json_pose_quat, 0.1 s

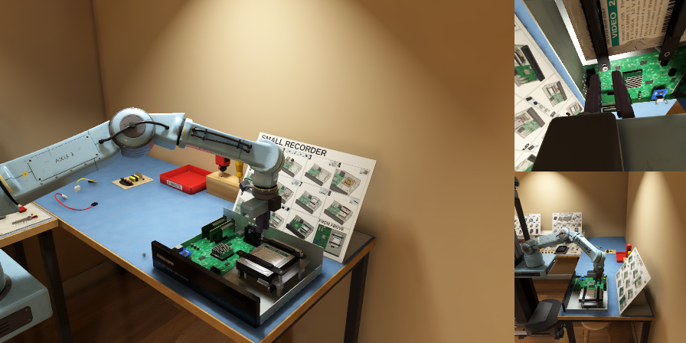R 664 -334 112, 0 0 -100, -100 1 0, 16. Base. Camera -118 -935 656, 72 58 -37, 63 -78 2
{"arm": {"position": [0.664, -0.334, 0.112], "rotation": [0.001, -0.705, 0.710, -0.001], "gripper": 0.016}, "base": [0.000, 0.000, 0.000]}

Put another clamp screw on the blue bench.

{"arm": {"position": [0.664, -0.334, 0.106], "rotation": [0.001, -0.705, 0.709, -0.002]}}
